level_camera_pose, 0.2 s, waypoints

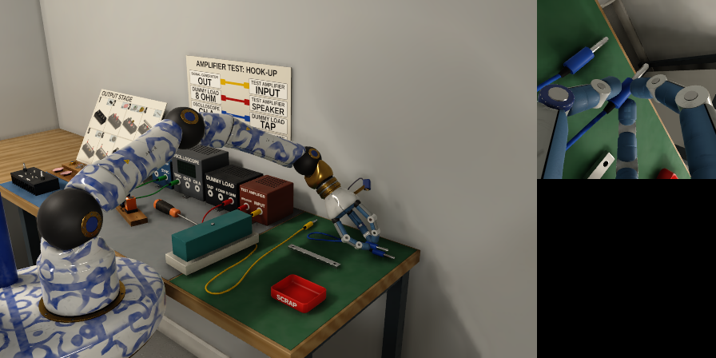R 243 575 1098, 59 67 -45, -27 -36 -89, 12, tips 0 -14 146, 11 6 145, -13 9 146. Base. Camera 631, 0 35 94, 100 1 0
R561644525559567455473464411012t500500500i500500500m500500500 B500500500

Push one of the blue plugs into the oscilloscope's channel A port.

R561642525559567455473464411009t500502499m502497499
